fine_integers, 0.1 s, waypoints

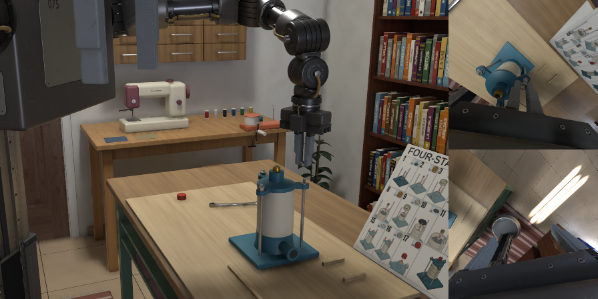R 425 -436 536, 0 0 -100, 0 -100 0, 110. L 556 275 249, 0 0 -100, 90 -43 0, 13. Base. Camera 622 -880 579, -21 94 -26, 98 22 0
42539,-43571,53553,-31396,9,15,11000,55617,27464,24858,26522,16814,-36,1253,0,0,0

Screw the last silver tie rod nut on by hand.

42467,-43482,53702,-31411,3,-8,11000,55988,26728,24258,26334,17154,-20,1054,81,9,-10
